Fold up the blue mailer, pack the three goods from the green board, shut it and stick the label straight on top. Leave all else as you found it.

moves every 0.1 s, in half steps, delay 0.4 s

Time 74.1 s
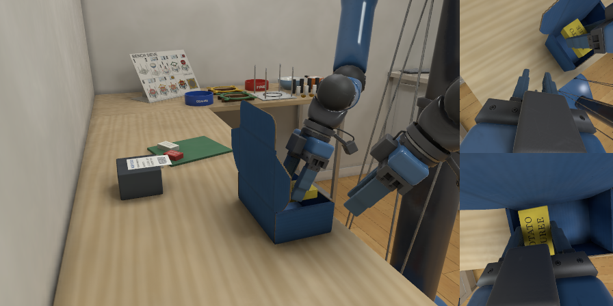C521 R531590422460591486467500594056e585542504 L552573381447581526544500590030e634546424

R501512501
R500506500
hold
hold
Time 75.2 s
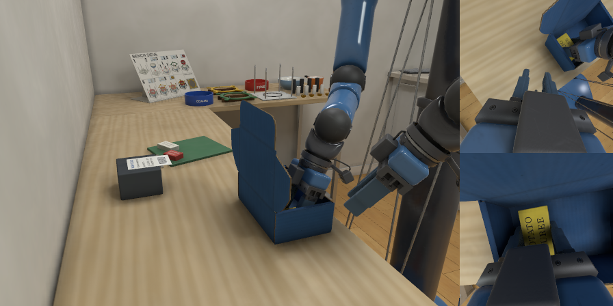C521 R531605422460591486467500594056e585542503 L552573382447581526544500590030e634546424

R501492501
R500480500
R500458500
R500436500
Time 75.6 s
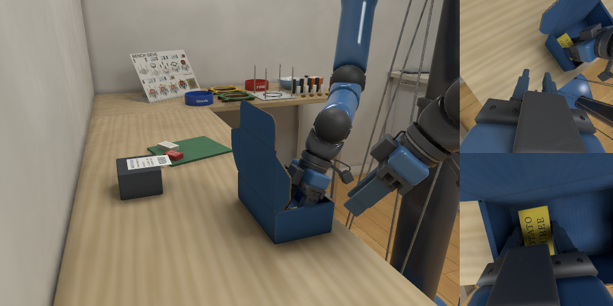C521 R531605422460591486467500594063e585542503 L552573381447581526544500590030e634546424

R500416500
R499408507
R488426540500506500500
R477452579500514500500
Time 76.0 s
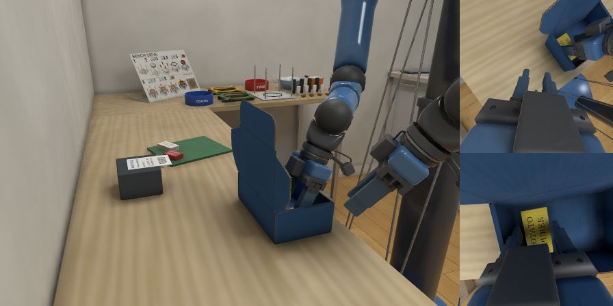C521 R531599422460591486467500594063e585542504 L552573381447581526544500590030e634546424

R468476612503520500500
R463490632503522500500
R461496638500522500500
R461498638500524500500
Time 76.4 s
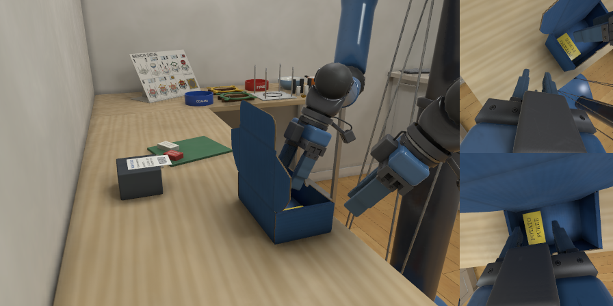C521 R530581427460590487470501595063e585543506 L552573381447581526544500590030e634546424

R459498636501524501500
R455500632501524501500
R442504626501526501500
R428508621501530501500
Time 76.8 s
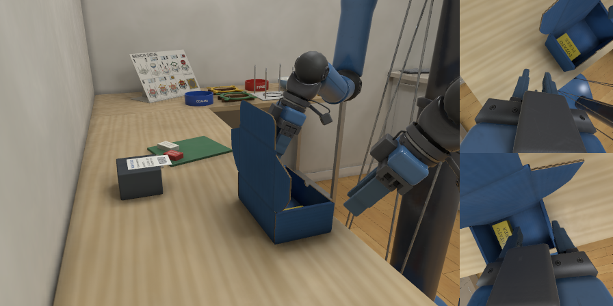C521 R522578456458591493486501599063e589547521 L551573382447581526544500590030e634546424

R413512610503530500500
R400516598501530499500
R392518591500532500500
R391518590501532501500
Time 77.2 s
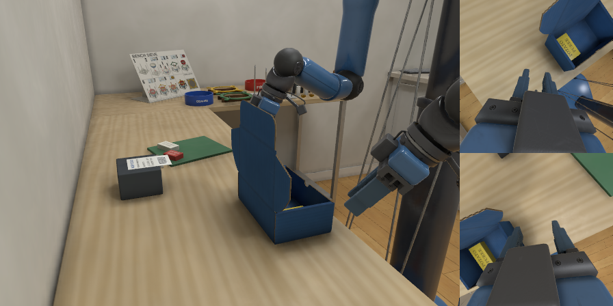C521 R511578484458591501504501600063e594549532 L552573382447581526544500590030e634546424

R391518587501530501500
R391518587501530501500
R391518590501532501500
R391518590501532501500
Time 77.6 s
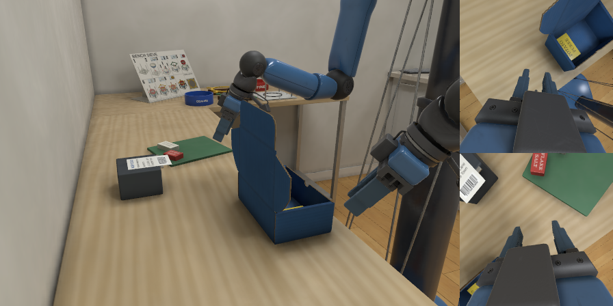C521 R490582505460591511527501596063e586548530 L552573381447581526544500590030e634546424

R392518586501530501500
R396518584500528500500
R415514569499524501500
R440508551500518503500
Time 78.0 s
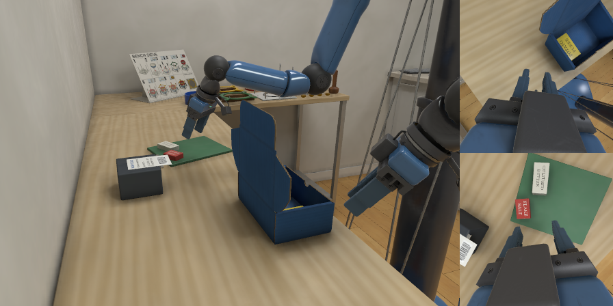C521 R463586527464591522551500586063e562541529 L552573382447581526544500590030e634546424

R469504528501510501500
hold
hold
hold
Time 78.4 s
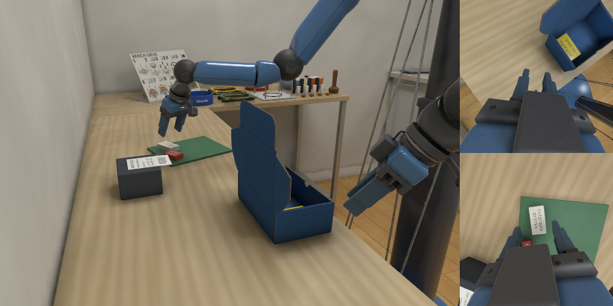C521 R446589541468591527565500576063e546532531 L551573382447581526544500590030e634546424

R501520501500500500494
R502542504500502500500
R502554504
R500554500
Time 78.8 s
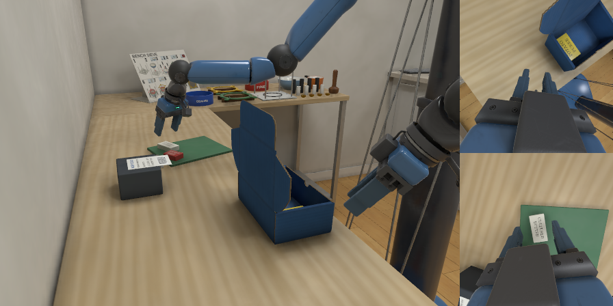C521 R444590543469591528567500574063e541529532 L552573382447581526544500590030e634546424

R501540499
R501522499
R500508500
hold
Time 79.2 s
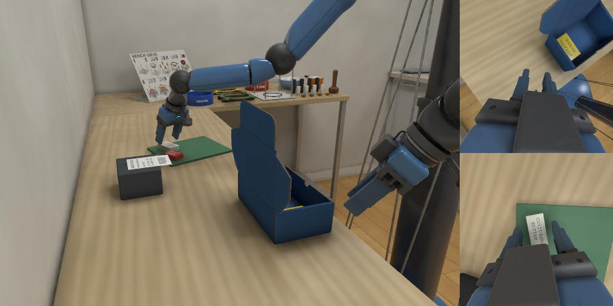C521 R444599544469591529567500574057e540528532 L551573382447581526544500590030e634546424

hold
hold
hold
R501500501
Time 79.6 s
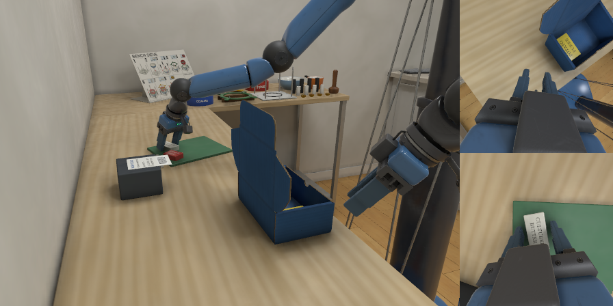C521 R444603543469591529567500574057e538526532 L552573382447581526544500590030e634546424

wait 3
R500498500500500500497
hold
hold
R500500500500500500497
hold
R501500501500500500497
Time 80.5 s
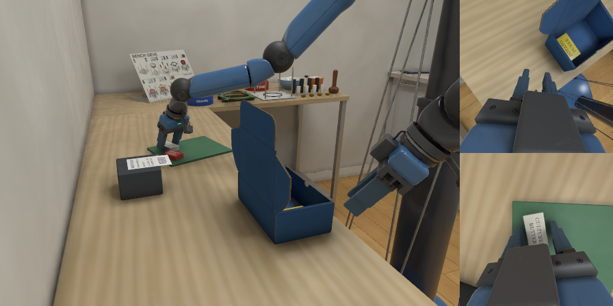C521 R444603544469591529567500574054e538526532 L552573382447581526544500590030e634546424

hold
R500500500500500500497
R500498500
R500498500500500500497
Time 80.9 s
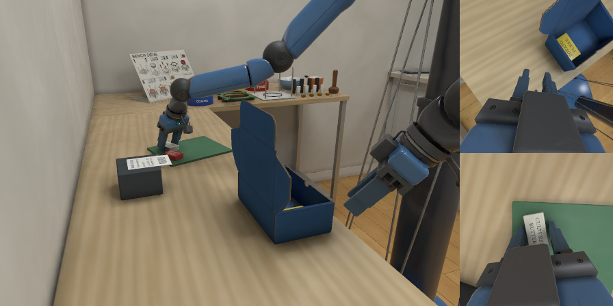C521 R444604544469591529567500574048e538526532 L552573382447581526544500590030e634546424

hold
R500500500500500500497
hold
R500498500500500500497
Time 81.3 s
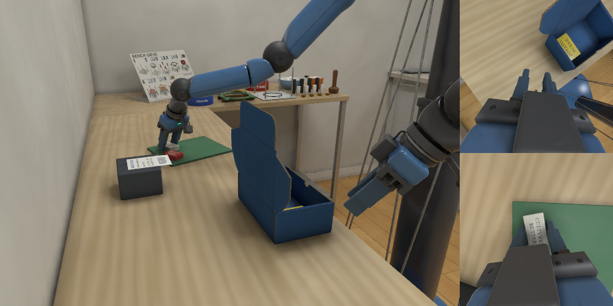C521 R444603544469591529567500574042e538526532 L552573382447581526544500590030e634546424

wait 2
R501490499
R503472500
R507448495500498500500
R516426488500494500500
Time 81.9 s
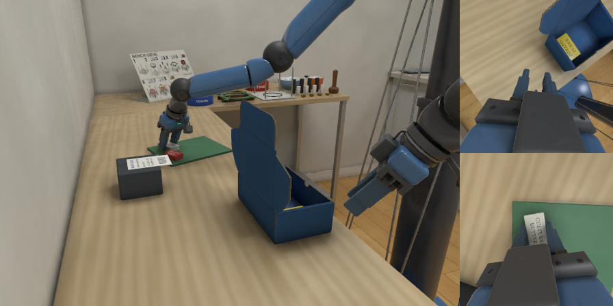C521 R444603544469591529567500574039e538526532 L552573382447581526544500590030e634546424

R540430469500482500500
R570454442500468500500
R591476424500460500500
R602484418500456500500
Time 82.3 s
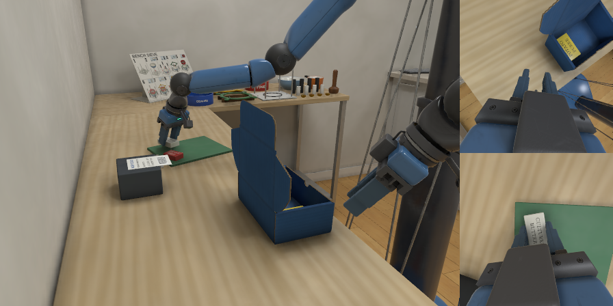C521 R444597543469591528567500574039e541529532 L551573382447581526544500590030e634546424

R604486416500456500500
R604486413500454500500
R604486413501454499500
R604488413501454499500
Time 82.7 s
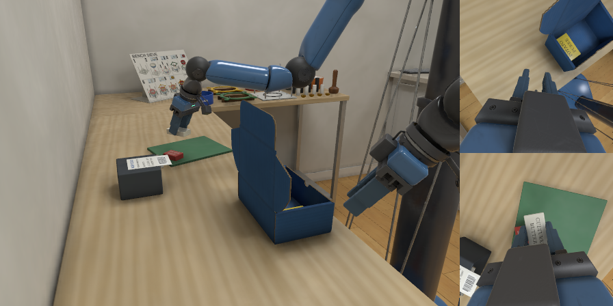C521 R458586532463591521550500587039e558539531 L551573382447581526544500590030e634546424

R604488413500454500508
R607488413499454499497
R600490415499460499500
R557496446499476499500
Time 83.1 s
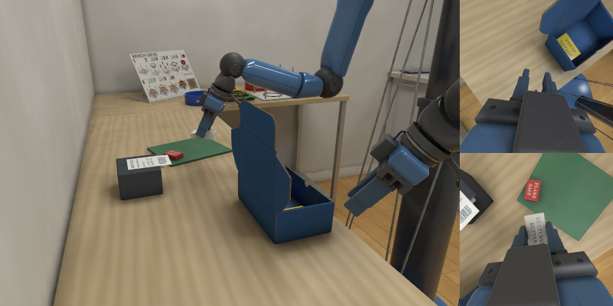C521 R481582513458590508518500598040e580547531 L552573381447581526544500590030e634546424

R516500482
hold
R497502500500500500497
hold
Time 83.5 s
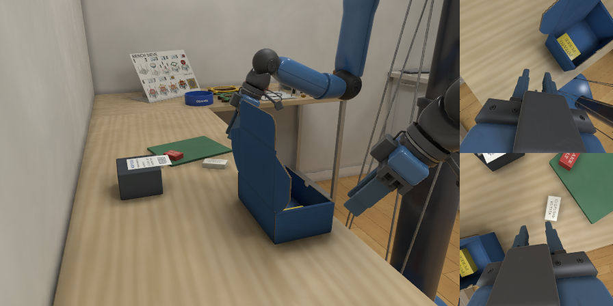C521 R504579492458590493483500599038e596549535 L552573381447581526544500590030e634546424

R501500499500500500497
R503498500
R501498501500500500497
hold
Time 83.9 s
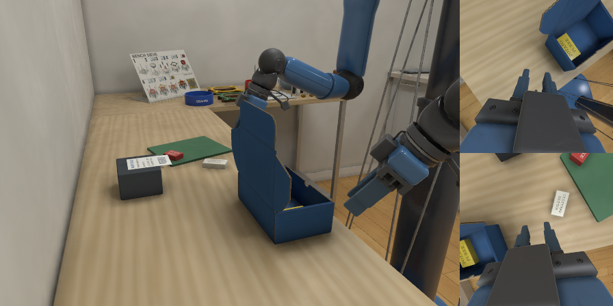C521 R505580491458590492482500598032e596549535 L551573382447581526544500590030e634546424

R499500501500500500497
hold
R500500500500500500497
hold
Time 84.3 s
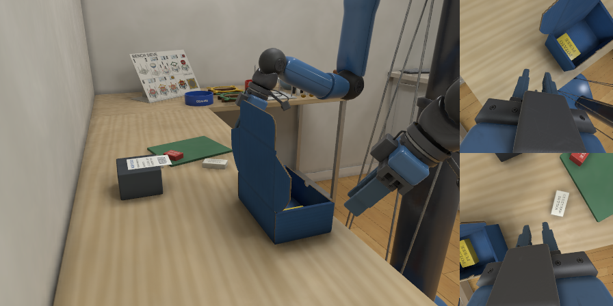C521 R505579491458590492482500598026e596549535 L552573381447581526544500590030e634546424

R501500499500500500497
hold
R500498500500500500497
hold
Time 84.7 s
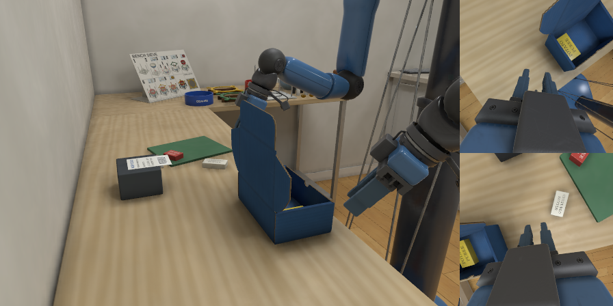C521 R505580492458590492482500598020e596549535 L551573382447581526544500590030e634546424

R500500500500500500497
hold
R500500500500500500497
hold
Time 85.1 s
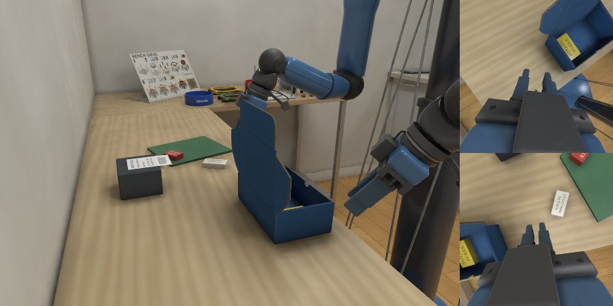C521 R505579491458590492482500598014e596549535 L552573381447581526544500590030e634546424

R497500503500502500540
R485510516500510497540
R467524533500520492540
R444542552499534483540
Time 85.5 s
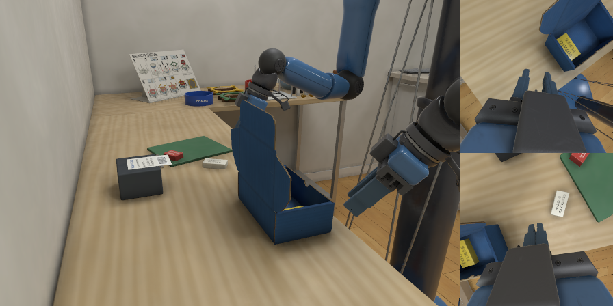C521 R505580491458591492482500598005e595549535 L552573382447581526544500590030e634546424

R426552566500544479540
R435546560501540482533
R454534545499530486500
R477516525501516493500
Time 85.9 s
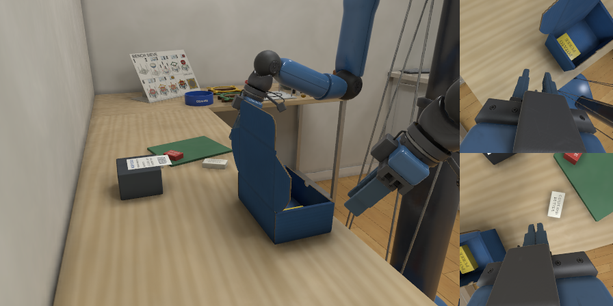C521 R500583496462592496493501600019e589548532 L552573381447581526544500590030e634546424

R495502509501506499500
hold
R501498499
R500502497
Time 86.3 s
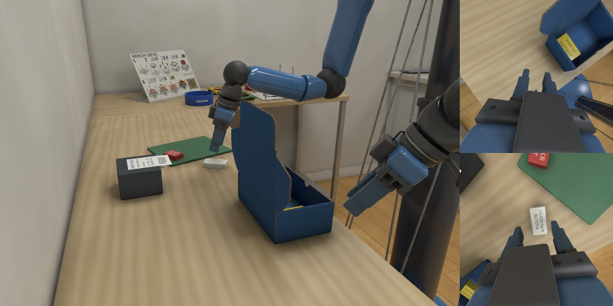C521 R488592507474596504518501598059e579546530 L551573381447581526544500590030e634546424

R500518497
R501538496
R503550497
R501552499
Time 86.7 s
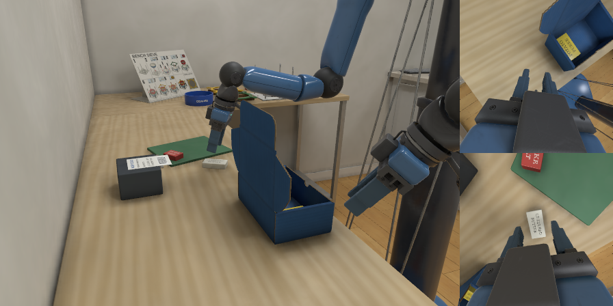C521 R487593509475597505521500598059e577546530 L552573381447581526544500590030e634546424

R501542501
R501526501
R500510500
R500502500
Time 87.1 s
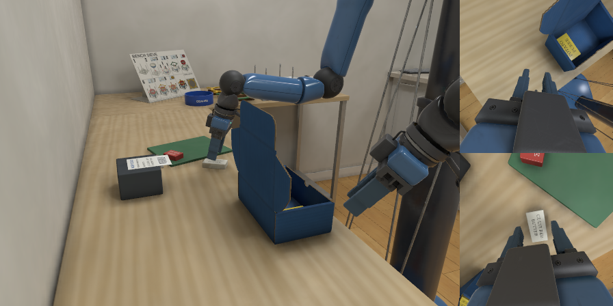C521 R487602508475597506521500598059e578546530 L551573382447581526544500590030e634546424

hold
hold
R500498500500500500497
hold
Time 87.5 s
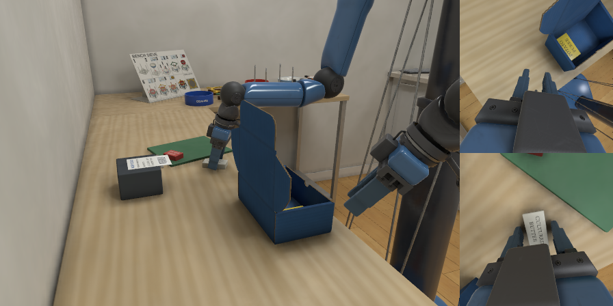C521 R487607508475597505521500598059e578546530 L552573382447581526544500590030e634546424

hold
R500500500
R500500500500500500497
hold
R500500500500500500497
hold
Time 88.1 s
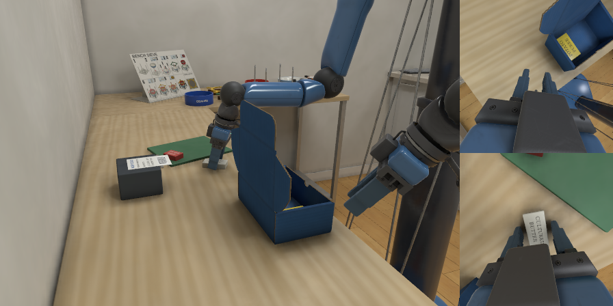C521 R487606508475597505521500598056e578546530 L552573382447581526544500590030e634546424

R500498500499500501497
hold
R501500501500500500497
hold
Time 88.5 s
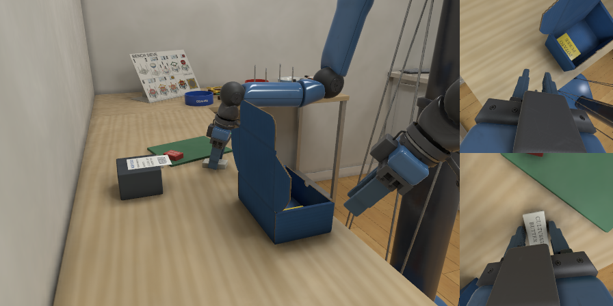C521 R487607508475597505521500598050e578546530 L552573382447581526544500590030e634546424

R500500500500500500497
hold
R500500500500502500497
hold
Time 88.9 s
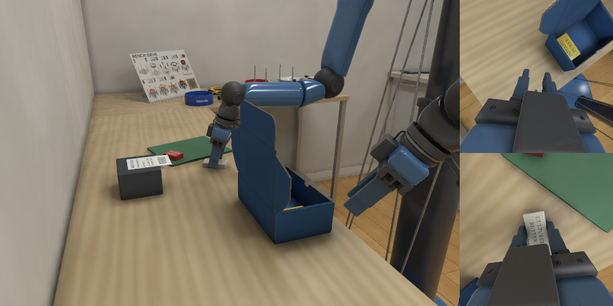C521 R487607508474596505521500598044e578546530 L552573382447581526544500590030e634546424

R500498500500500500497
hold
R500498500
R500484500
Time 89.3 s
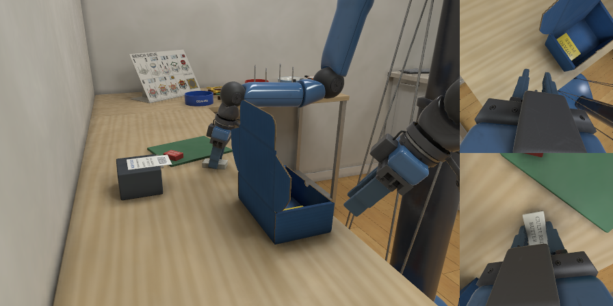C521 R487607508474597505521500598039e578546530 L552573382447581526544500590030e634546424

R501466499
R506442497500496500500
R512426490500492500500
R537428466500478500500
R563440443501464499500
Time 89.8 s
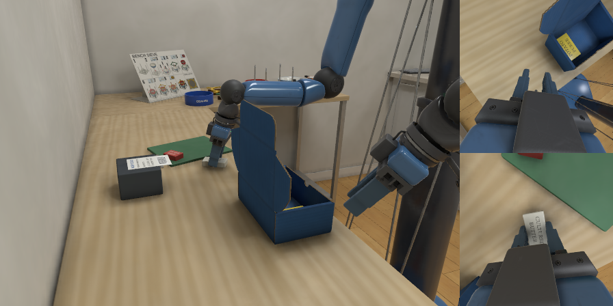C521 R487604508474596505521500598039e578546530 L551573382447581526544500590030e634546424

R577450427501456499500
R583458418500452500500
R578468409500456500500
R568478402499466499500
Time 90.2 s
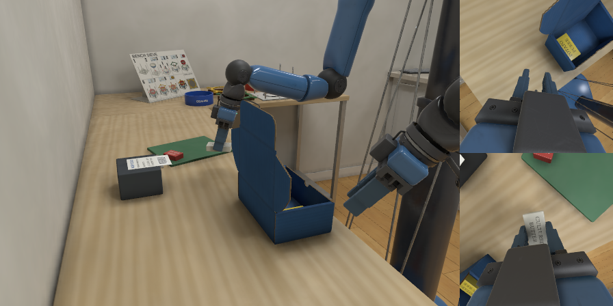C521 R493589502474596502509500600039e581547530 L551573382447581526544500590030e634546424

R555492393499476499500
R544502386500486500500
R537510382500494500500
R532514383
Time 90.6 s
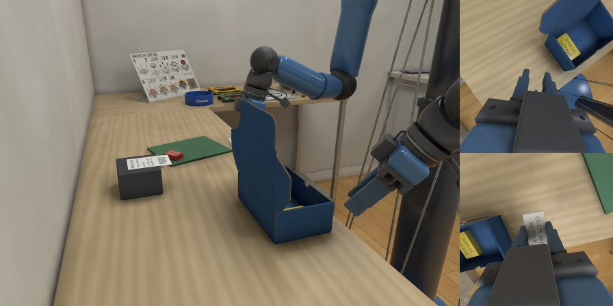C521 R511580481474596493474500596039e588548529 L552573382447581526544500590030e634546424

R524512403499498499500
R518508430
R510504463
R502500489
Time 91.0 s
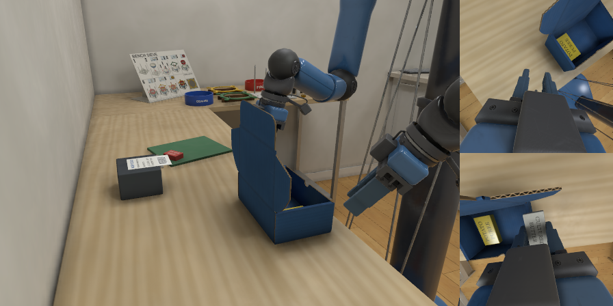C521 R519582459475596492468499595039e585547523 L551573382447581526544500590030e634546424

hold
hold
R500516503
R500534503
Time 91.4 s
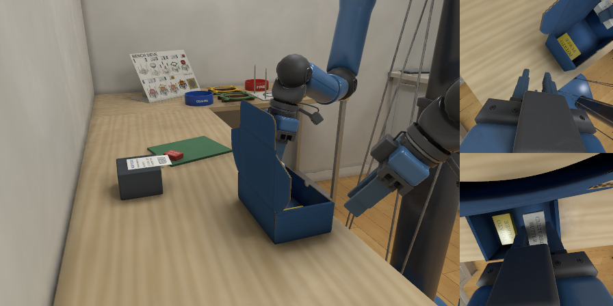C521 R522583446475597492467500594039e582545514 L552573381447581526544500590030e634546424

R500554503
R499568501
R501570501
R501564501
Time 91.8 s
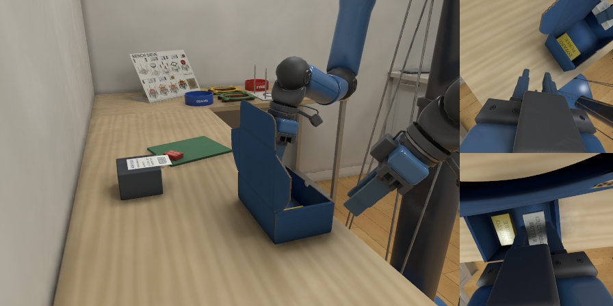C521 R522586446475597491467500594039e582545515 L552573382447581526544500590030e634546424

R500546500
R500526500
R500512500
R501506501
